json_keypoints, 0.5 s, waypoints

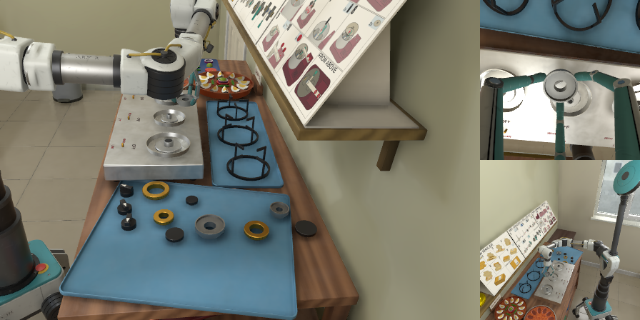R 620 -170 132, 2 -1 -100, -86 -52 -1, 57, tips 0 -34 199, 30 18 199, -30 18 199. Base. Camera -122 -1160 665, 61 59 -53, 72 -69 8
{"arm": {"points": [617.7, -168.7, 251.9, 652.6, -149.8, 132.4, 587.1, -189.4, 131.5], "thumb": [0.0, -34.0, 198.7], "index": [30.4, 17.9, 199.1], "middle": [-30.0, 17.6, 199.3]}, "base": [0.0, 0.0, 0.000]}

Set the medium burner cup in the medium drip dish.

{"arm": {"points": [659.7, -85.1, 252.7, 686.6, -68.7, 132.8, 633.6, -100.8, 132.5], "thumb": [0.0, -19.7, 196.0], "index": [9.3, 5.8, 193.3], "middle": [-8.9, 4.5, 193.3]}, "base": [0.1, -0.3, 0.001]}
